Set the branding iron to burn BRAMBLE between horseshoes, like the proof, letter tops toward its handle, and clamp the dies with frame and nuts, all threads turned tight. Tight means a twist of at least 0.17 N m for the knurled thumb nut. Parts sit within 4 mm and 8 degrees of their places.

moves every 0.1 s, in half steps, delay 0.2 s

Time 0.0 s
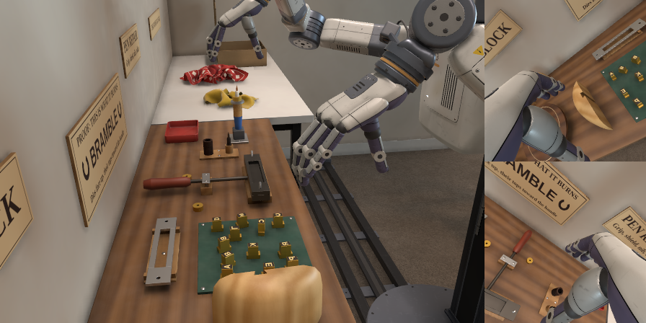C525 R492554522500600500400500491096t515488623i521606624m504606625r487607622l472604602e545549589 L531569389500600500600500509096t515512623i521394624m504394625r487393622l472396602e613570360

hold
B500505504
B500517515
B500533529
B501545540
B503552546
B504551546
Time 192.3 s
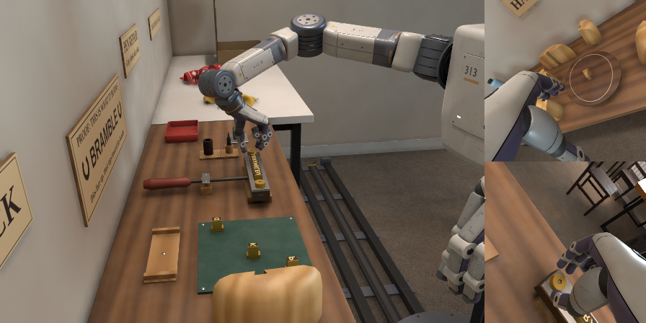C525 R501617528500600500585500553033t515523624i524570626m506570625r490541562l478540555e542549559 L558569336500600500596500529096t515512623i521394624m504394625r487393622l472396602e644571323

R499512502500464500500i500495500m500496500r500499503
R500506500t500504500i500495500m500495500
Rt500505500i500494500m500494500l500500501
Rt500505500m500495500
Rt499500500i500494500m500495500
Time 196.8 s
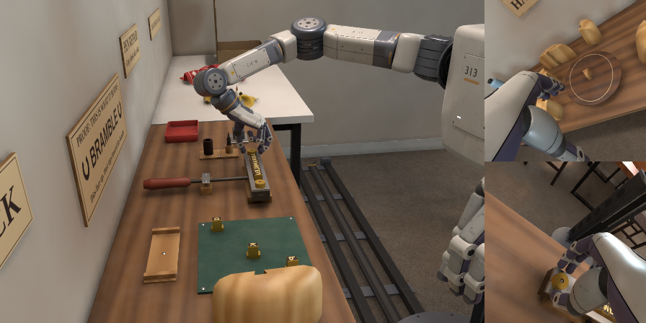C525 R501619528500600500600500509032t515523624i524570625m506571626r490541564l479539559e542551561 L558569335500600500596500529096t515512623i521394624m504394625r487393622l472396602e644571323

R518426469500468500500r500499501e499454488
R531428446500446500500e499440479
R542436429500428500500e494430463
R546442420500418500500e494428454
R547444419500418500500e496426449
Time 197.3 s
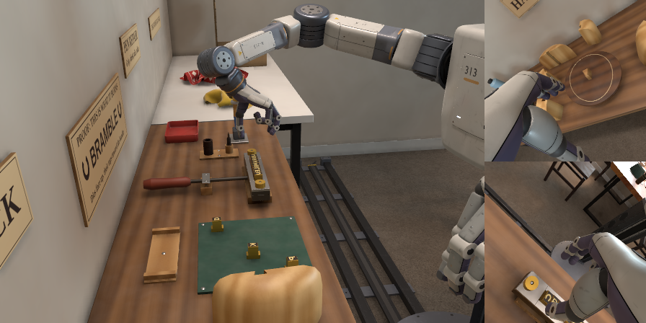C525 R505603521499600500594501535069t515505624i524589625m506589626r490540566l478539559e543542559 L558569336500600500596500529096t515512623i521394624m504394625r487393622l472396602e644571323

R546444420501420498500e501426445
R544448426501422498500e504430446
R537454436501432498500e508438453
R530464448500446500500e512444459
R520476465500464500500e512460472
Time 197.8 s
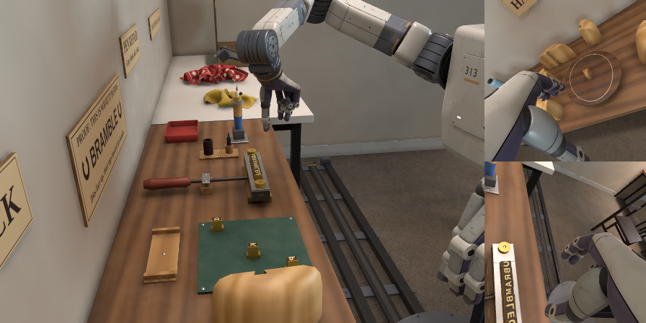C525 R516589501500600500549500587070t515504624i524589625m506589626r490540566l478539559e543524547 L558569335500600500596500529096t515512623i521394624m504394625r487393622l472396602e644571323

R512486479500480500500
R505492489498488499500
R503496495
R501498498500496500500
hold
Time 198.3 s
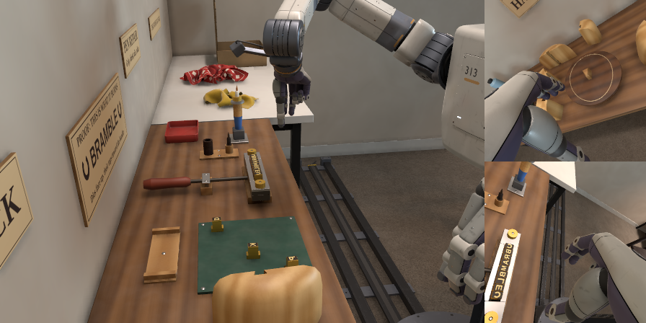C525 R520584494500600500526500596070t515504624i524589625m506589626r490540566l478539559e545516541 L558569335500600500596500529096t515512623i521394624m504394625r487393622l472396602e644571323

hold
hold
hold
hold
hold
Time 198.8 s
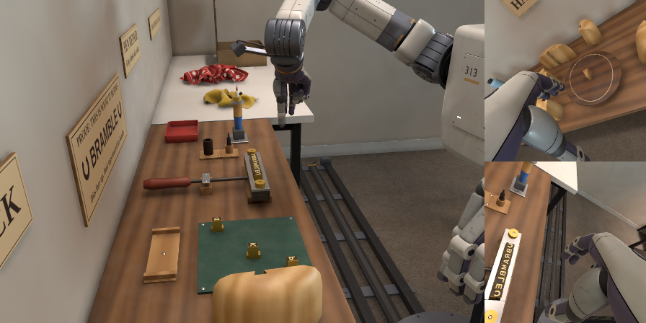C525 R520584494499600500525500597070t515504624i524589625m506589626r490540566l478539559e545516541 L558569335500600500596500529096t515512623i521394624m504394625r487393622l472396602e644571323

hold
hold
hold
hold
hold
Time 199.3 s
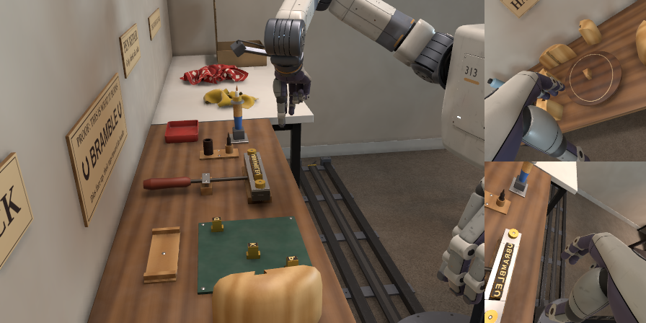C525 R520584494499600500525500597070t515504624i524589625m506589626r490540566l478539559e545516541 L558569335500600500596500529096t515512623i521394624m504394625r487393622l472396602e644571323

done
